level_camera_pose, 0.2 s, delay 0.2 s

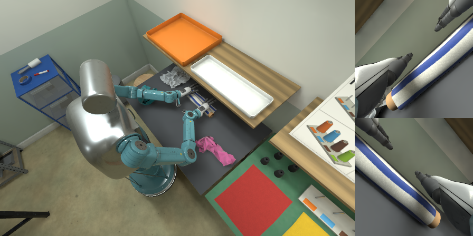R 87 1063 666, 38 88 28, 71 -47 53, 29, tips 56 104 74, 27 143 97, 4 153 102. L -26 1063 819, 38 88 28, -71 47 -52, 29, tips 56 -104 74, 27 -144 97, 4 -153 102. Base. Camera 1073, -11 86 50, 99 13 0
R522766417538588528571453553029t500500500i500500500m500500500 L493766455538588528429547448029t500500500i500500500m500500500 B500500500

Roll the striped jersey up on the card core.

R515767412538588528571453553029 L487767450538588528429547448029
